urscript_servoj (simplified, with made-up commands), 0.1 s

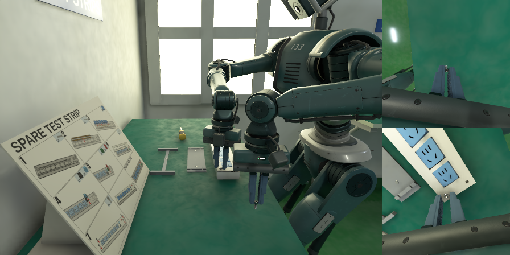R joints 82 -13 -101 77 -97 79 -156, 362 154 50, 1 1 -100, -92 39 -1, 15. L joints 73 93 -88 124 -97 77 114, 310 400 87, 0 -1 -100, 99 -13 0, 8. Torso joints 387. Base. Camera 453 887 402, 0 -96 -30, -100 0 0
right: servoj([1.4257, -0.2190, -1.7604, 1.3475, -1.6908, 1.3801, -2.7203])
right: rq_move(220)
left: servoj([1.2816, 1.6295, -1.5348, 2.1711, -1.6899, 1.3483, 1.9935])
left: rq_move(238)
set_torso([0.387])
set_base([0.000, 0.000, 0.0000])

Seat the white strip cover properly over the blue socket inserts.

right: servoj([1.4001, -0.2135, -1.7348, 1.3572, -1.7321, 1.4087, -2.2250])
left: rq_move(255)
set_base([0.000, 0.000, 0.0001])
